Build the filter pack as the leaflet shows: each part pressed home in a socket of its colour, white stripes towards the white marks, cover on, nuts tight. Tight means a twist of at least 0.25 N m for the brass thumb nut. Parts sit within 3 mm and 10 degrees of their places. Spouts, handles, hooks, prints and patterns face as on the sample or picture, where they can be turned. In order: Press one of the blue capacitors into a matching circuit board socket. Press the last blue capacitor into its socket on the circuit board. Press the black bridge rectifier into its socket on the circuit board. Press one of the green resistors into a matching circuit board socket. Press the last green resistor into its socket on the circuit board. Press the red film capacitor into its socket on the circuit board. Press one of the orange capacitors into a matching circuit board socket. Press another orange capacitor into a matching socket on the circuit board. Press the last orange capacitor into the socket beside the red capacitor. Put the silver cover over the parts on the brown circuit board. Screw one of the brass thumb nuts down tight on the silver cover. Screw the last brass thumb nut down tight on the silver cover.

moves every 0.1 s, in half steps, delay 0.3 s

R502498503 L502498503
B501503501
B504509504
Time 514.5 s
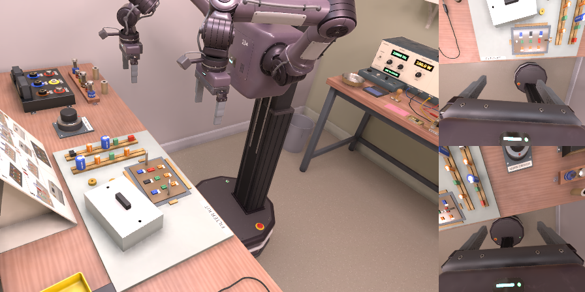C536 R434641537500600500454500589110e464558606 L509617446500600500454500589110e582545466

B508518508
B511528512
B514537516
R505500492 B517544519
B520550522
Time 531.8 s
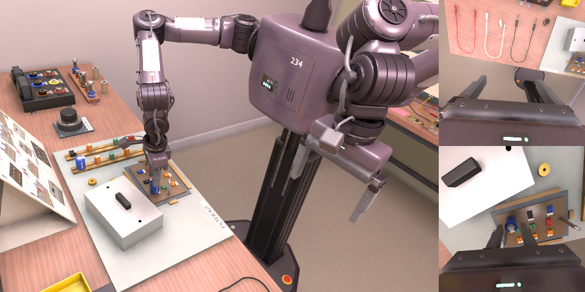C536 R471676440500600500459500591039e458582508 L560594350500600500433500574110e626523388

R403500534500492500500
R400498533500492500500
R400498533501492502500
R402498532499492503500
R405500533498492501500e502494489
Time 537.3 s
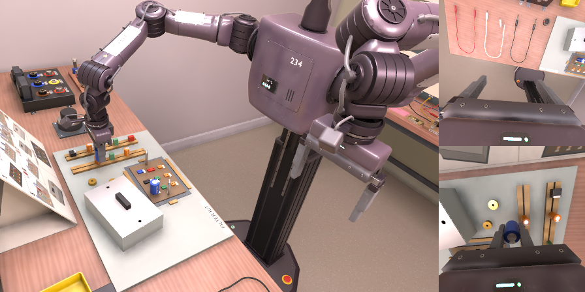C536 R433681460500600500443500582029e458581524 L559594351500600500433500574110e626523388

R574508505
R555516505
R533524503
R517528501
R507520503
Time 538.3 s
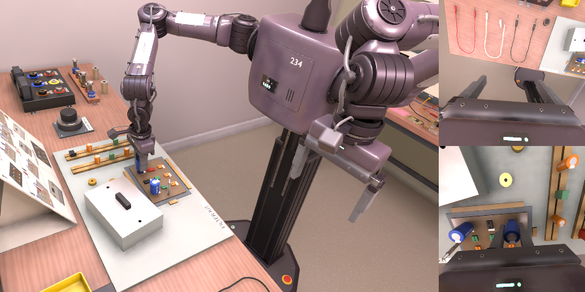C536 R459687462500600500442500581029e458584527 L559594350500600500433500574110e626523388

hold
hold
R500500500
hold
hold
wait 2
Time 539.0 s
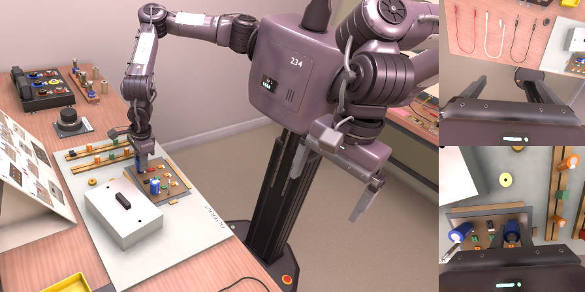C536 R459688462500600500442500581029e458584527 L559594350500600500433500574110e626523388

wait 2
R501504502
R501508502500502500500
R502510503
R502510503
R502512503
R502512503
R500514504
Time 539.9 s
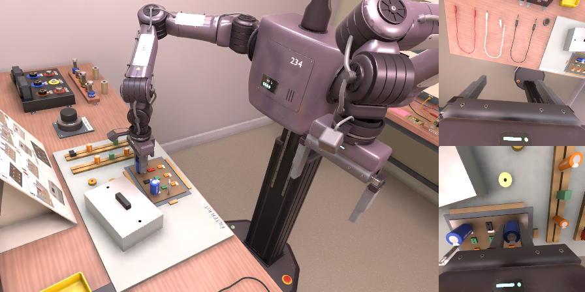C536 R459690462500600500443500582029e458585527 L559594350500600500433500574110e626523388

R500516504
R500520504
R500522504
R502524506
hold
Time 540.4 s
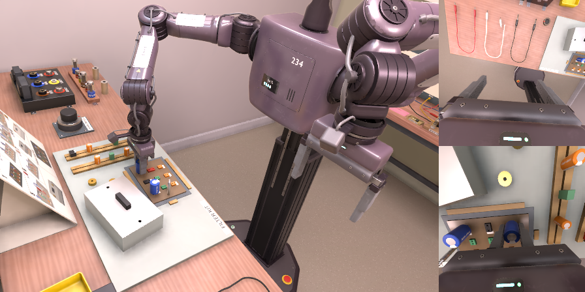C536 R459691462500600500443500582029e458586526 L560594351500600500433500574110e626523388

hold
hold
R500514504
R501506502500500500510e498494494
R501504502e499496491
hold
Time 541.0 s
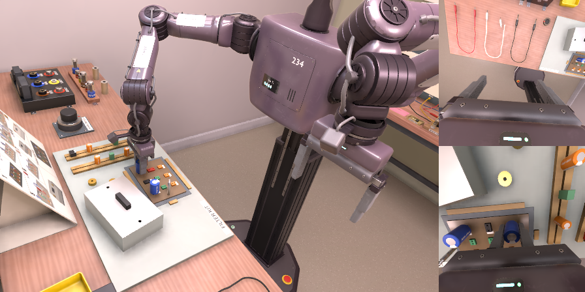C536 R459691462500600500443500582029e458586526 L560594350500600500433500574110e625523388

hold
hold
hold
hold
hold
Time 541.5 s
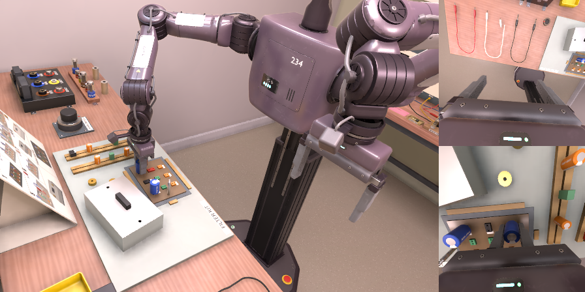C536 R459691462500600500443500582029e458585526 L560594350500600500433500574110e626523388

hold
hold
hold
hold
R500490500
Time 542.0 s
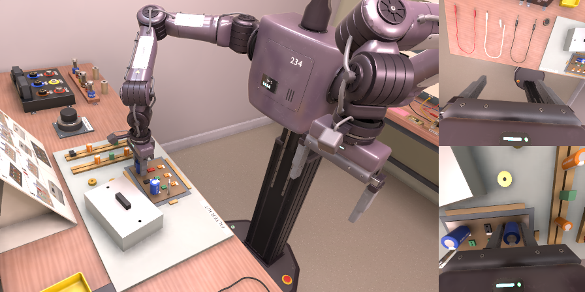C536 R459691462500600500443500582039e458585526 L559594350500600500433500574110e626523388

R500478500
R501458502
R499442503500500500497
R491434504
R477438508
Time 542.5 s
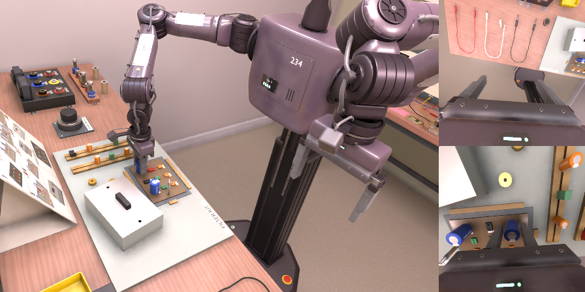C536 R459686462500600500443500582039e458583528 L559594350500600500433500574110e626523388

R453456511
R429478515
R412492518e500488496
R401498521
R398498523
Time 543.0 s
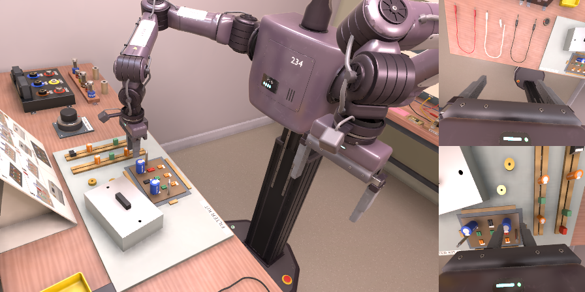C536 R446673464500600500443500582036e459579532 L559594350500600500433500574110e626523388

R401500523
R401500523
R401500521501498502500
R409504518
R420512516
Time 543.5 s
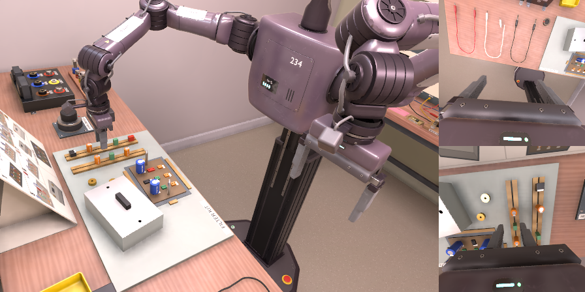C536 R418673470501600500442501582036e458578527 L559594351500600500433500574110e626523388

R436526515
R453536511
R472536508
R491532504
R499522503
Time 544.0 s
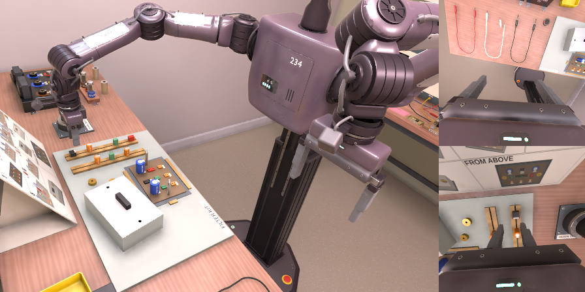C536 R400679473501600500442500581036e458583512 L559594350500600500433500574110e626523388

R504510502
hold
hold
hold
hold
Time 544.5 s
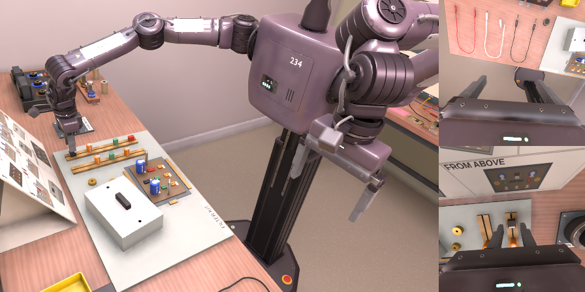C536 R398684473500600500442500581036e458587509 L559594351500600500433500574110e626523388

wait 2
R506498501
hold
R504498502
hold
R504500502
R504508502
R504516502
R506526501
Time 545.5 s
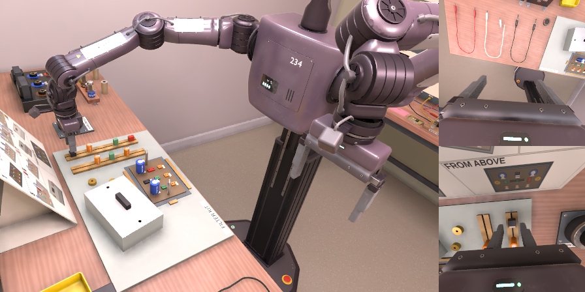C536 R398684473500600500442500581036e458587510 L559594351500600500433500574110e626523388

R506530501e504516481
R504524502
R504510502
R504502502
hold
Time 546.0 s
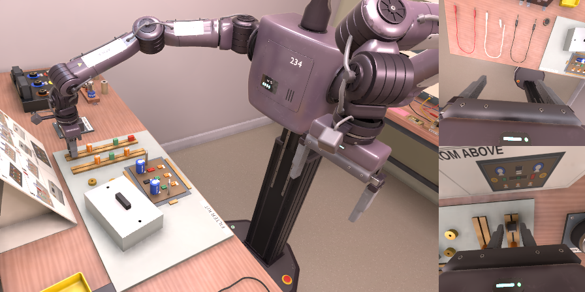C536 R399692473500600500442500581036e458590507 L559594350500600500433500574110e626523388

hold
R504498502500500500464
hold
hold
hold
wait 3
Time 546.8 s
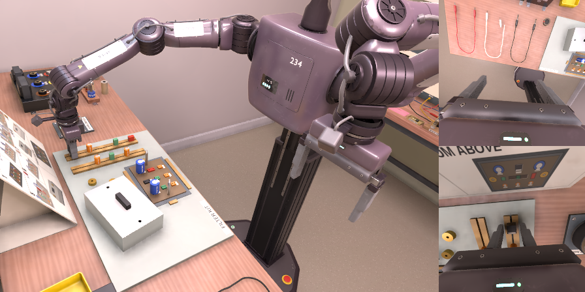C536 R399692474500600500442500581027e459590507 L559594350500600500433500574110e626523388

hold
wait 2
R503488501
R504476500
R515460497
R528448496
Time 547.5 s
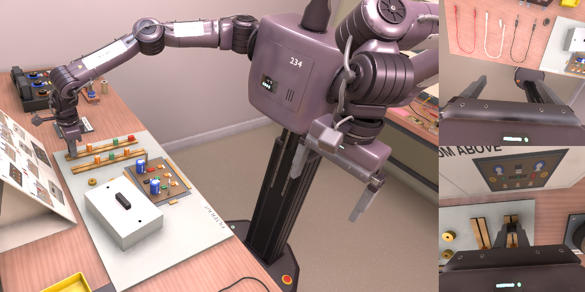C536 R399691474500600500442500581019e458590507 L559594350500600500433500574110e626523388

R549446488
R570456479
R581470474
R588480470e500484526
R595488467e502488518
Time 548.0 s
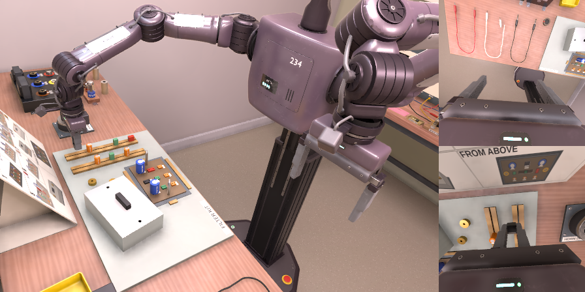C536 R411678470500600500442500581019e457582519 L559594351500600500433500574110e626523388

R602492466e502496511
R604498466e501502502
R603498467
R603498467
R602498466
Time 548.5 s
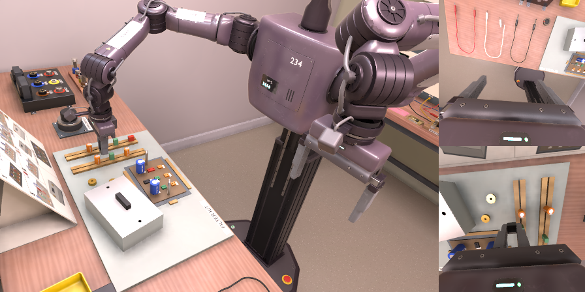C536 R437676461500600500442500581019e458579526 L559594350500600500433500574110e626523388

R598502468
R590508470
R570524476e498510463
R546540487
R525542494
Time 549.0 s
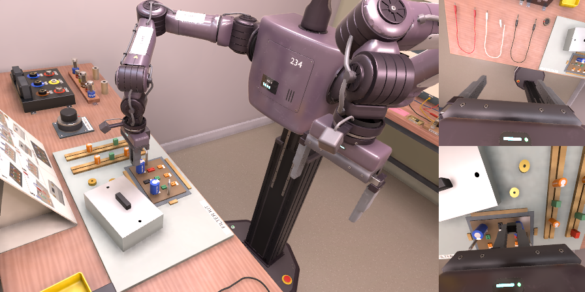C536 R461677453500600500442500581019e458582521 L559594350500600500433500574110e626523388

R509538499
R501524502
R499512503
hold
hold
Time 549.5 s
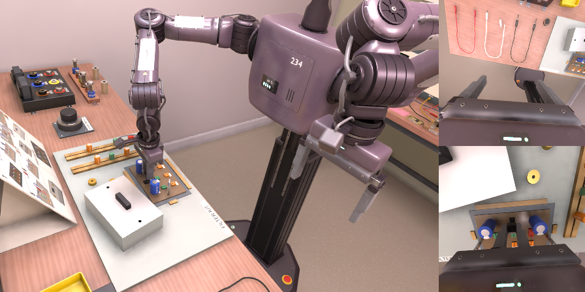C536 R468687450500600501442500581019e458586516 L559594350500600500433500574110e626523388

hold
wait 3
R499498503
hold
hold
hold
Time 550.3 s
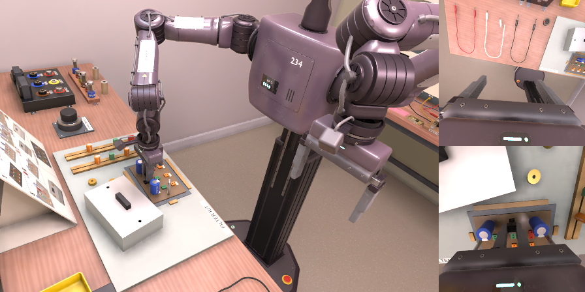C536 R467688450500600500442500581019e458586516 L559594350500600500433500574110e626523388

hold
hold
R501500502
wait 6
R501502502
R501508502
R501510502
R501510502
R501510502498502501500
R501512502
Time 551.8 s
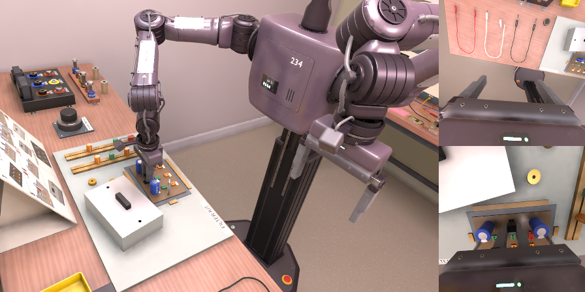C536 R467689450500600501442500581019e458587515 L559594350500600500433500574110e626523388

R502512503
R502516503
R500520504500500500500
R500522504
hold
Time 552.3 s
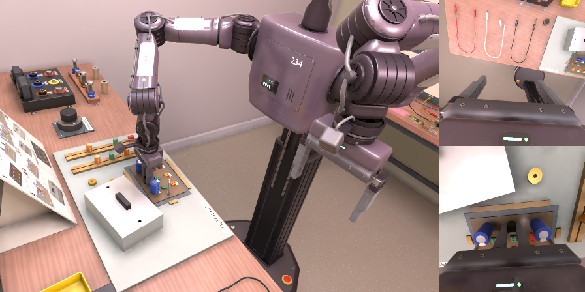C536 R467691450500600500442500582019e458588515 L560594351500600500433500574110e626523388

hold
R501514502
R501506502500500500510
R501504502
hold
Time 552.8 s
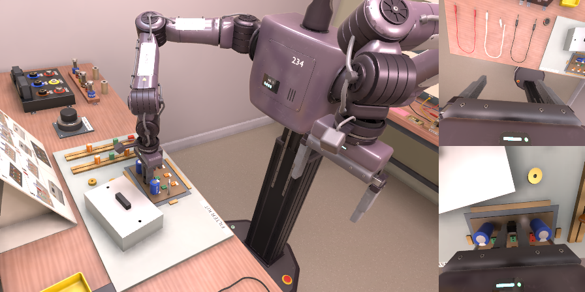C536 R467691450500600500442500582019e458588515 L560594350500600500433500574110e625523388

hold
hold
hold
hold
hold
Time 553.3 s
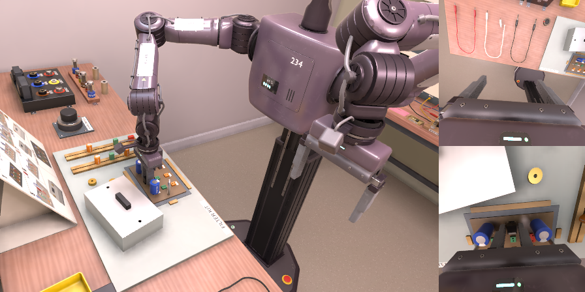C536 R467691450500600500442500582029e458588515 L559594350500600500433500574110e626523388

R501488502
R500476500
R500456500e498476501
R497440507e498468508
R489438519
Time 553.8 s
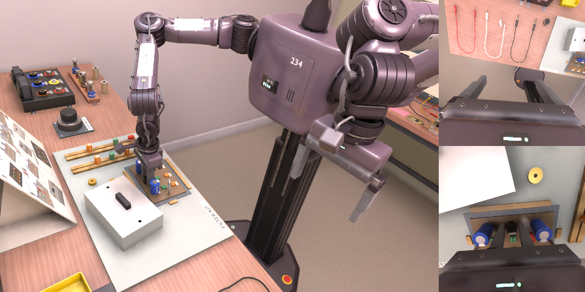C536 R467690450500600500442500582029e458587516 L559594350500600500433500574110e626523388

R476450537500498500500
R456470557
R442488573500496500500
R434498583
R433500584500496500500e517494567
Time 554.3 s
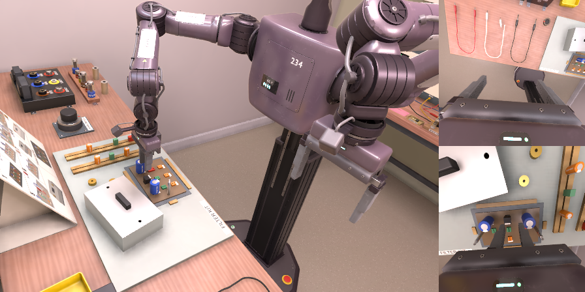C536 R463676455500600500441500581029e458580526 L560594350500600500433500574110e626523388

R434500585500496500500e521494558
R435498584500496500500
R436498582500496500500
R438502578
R450514566501498502500
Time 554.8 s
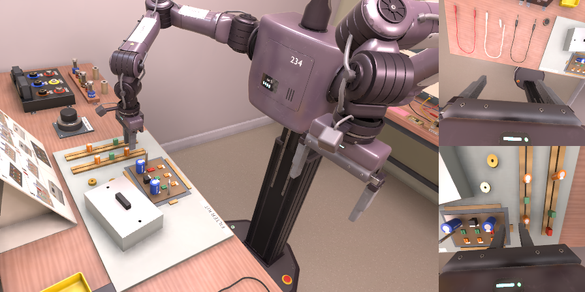C536 R443675480501600500438501579029e463580546 L559594351500600500433500574110e626523388

R464528547
R480534525501498502500
R493532512
R501522502
R503512501
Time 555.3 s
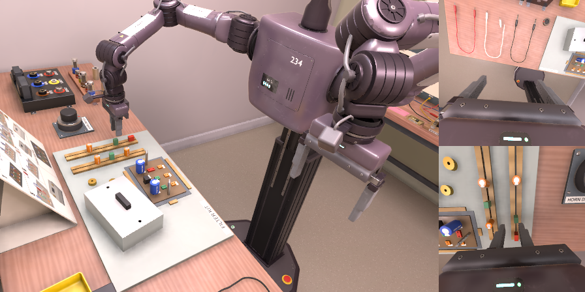C536 R430681495500600500437500577029e466581552 L559594351500600500433500574110e626523388

hold
R503500501
hold
hold
hold
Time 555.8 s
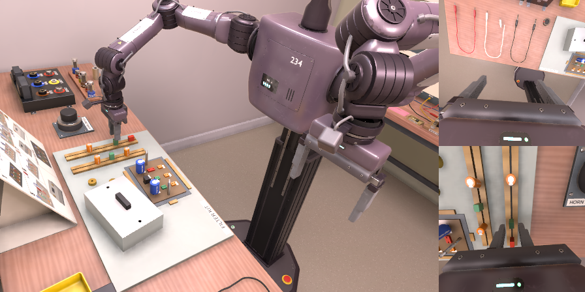C536 R430684496500600500436500577029e466582551 L559594351500600500433500574110e626523388

hold
hold
R504498500
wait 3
R501506502
R503518501
R503528501
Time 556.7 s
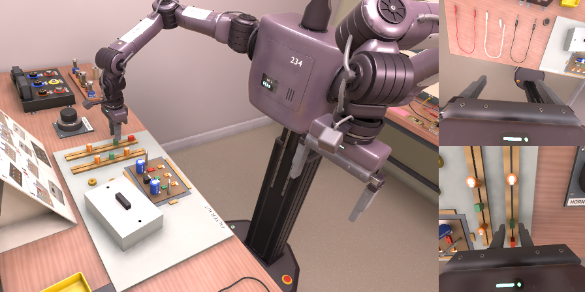C536 R430684495500600500436500577029e466582551 L559594351500600500433500574110e626523388

R503530501
R502522499e493498485
R503512501e491498487
hold
hold
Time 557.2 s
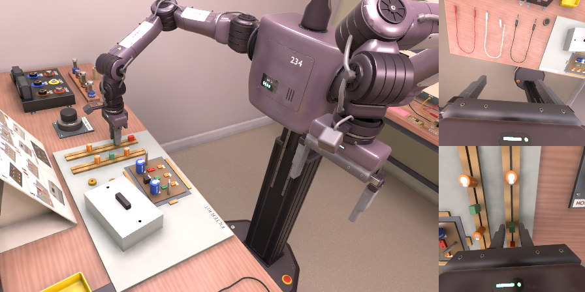C536 R430691496500600500436500577029e465584549 L559594351500600500433500574110e626523388

hold
R503498501500500500471
hold
hold
hold
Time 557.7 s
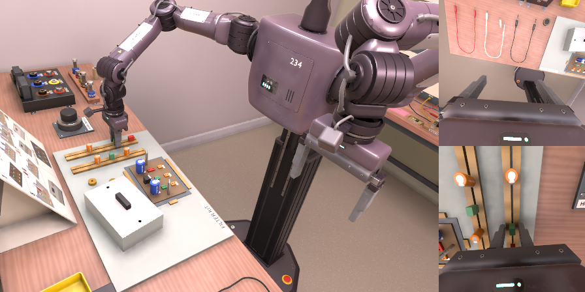C536 R430692496500600500436500577029e465583549 L559594351500600500433500574110e626524388

R502498499
hold
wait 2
R503490501
R504478500
R507460496
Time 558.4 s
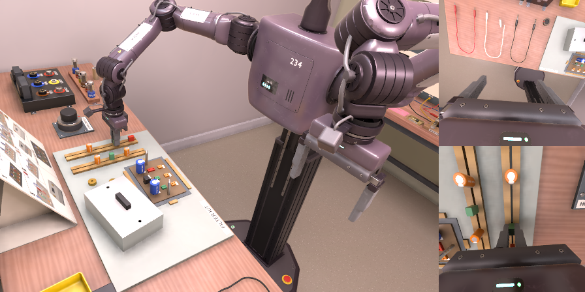C536 R430692496500600500436500577011e465583548 L559594351500600500433500574110e626524388

R513446491
R527438475500502500500
R543438460
R558450446500502500500
R567466438
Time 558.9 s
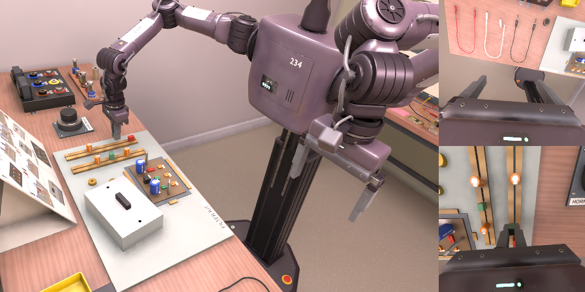C536 R434679491500600500437500578011e466581552 L559594351500600500433500574110e626524388

R571480433502502499500e479490459
R573488429499504498500e478490443
R576494430499504498500
R577498431
R576498430500502500500
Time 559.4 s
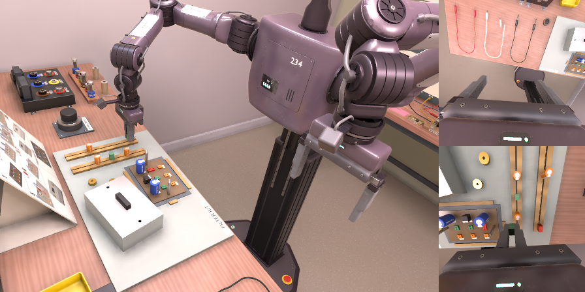C536 R450672475500600500439500579011e463579544 L559594350500600500433500574110e626523388

R576500430500504500500e481496419
R573498429
R569500434500502500500
R560514445
R547530458497502499500
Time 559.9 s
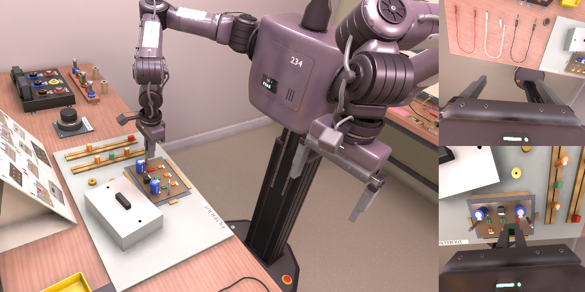C536 R473672454500600500441500581011e458578523 L559594350500600500433500574110e626523388

R529546474497502499500
R513556491
R504550500
R499536503e502514489
R499522503e500502493
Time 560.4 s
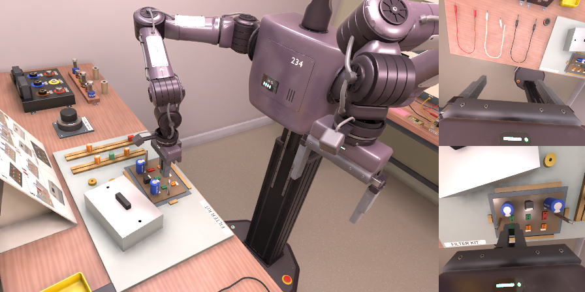C536 R482682446500600500442500582011e458585509 L560594350500600500433500574110e626523388

R501510502e501506494
Re501504497
hold
hold
hold
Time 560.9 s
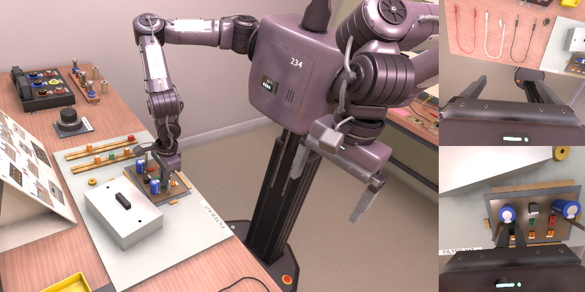C536 R482687446500600500442500582011e458587508 L560594350500600500433500574110e626523388

hold
R499500503
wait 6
R500502504
R502508506
R500510504
R499510503
R500512504
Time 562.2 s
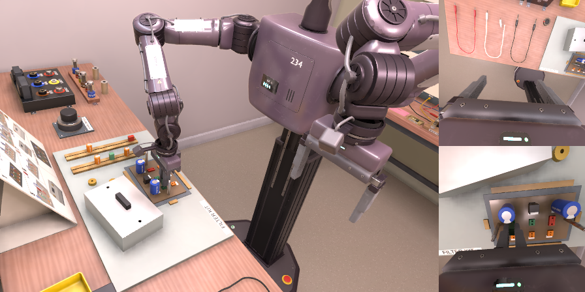C536 R482688446500600500442500582011e458587508 L560594350500600500433500574110e626523388

R500516504
R500520504
R502526506
R502528506
R502528506
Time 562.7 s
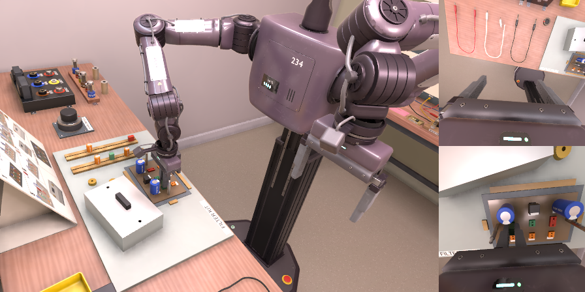C536 R482690446500600500442500582011e458588508 L560594351500600500433500574110e626523388

hold
hold
hold
hold
R500514504
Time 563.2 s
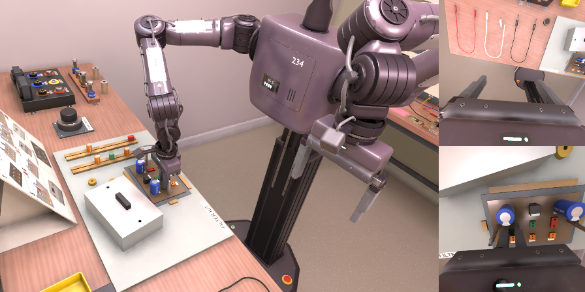C536 R482690446500600500442500582011e458589508 L560594350500600500433500574110e625523388

R500506504500500500510
R499504503
hold
hold
R504500502
hold
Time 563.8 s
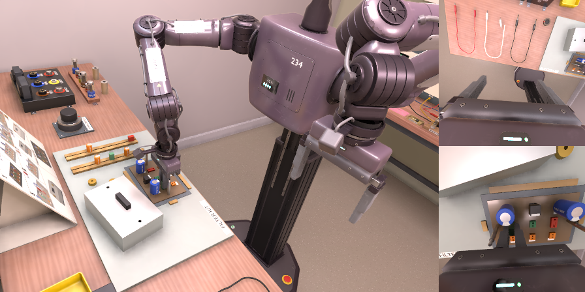C536 R481691446500600500442500582021e458589508 L559594350500600500433500574110e625523388

hold
hold
hold
R499490503
R499478503
R499458503
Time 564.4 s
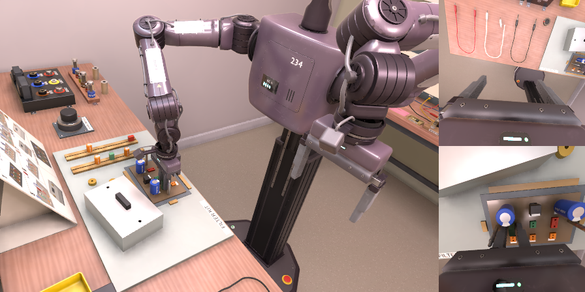C536 R482691446500600500442500581021e458589508 L560594350500600500433500574110e626523388

R498442504500500500507e497466507
R481440512e497466518
R465450523e497476535
R443470537502498499500e498482549
R423488547e501488554
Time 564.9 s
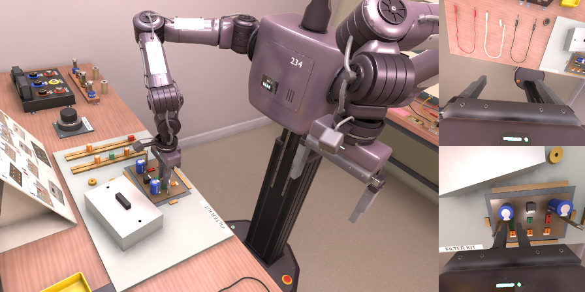C536 R481681446500600500442500581021e458583512 L560594350500600500433500574110e626523388

R411498555500498500500e504494562
R407500555e507498555
R407500555500498500500e507496548
R409498554e508498538
R412500552501498502500e505496530
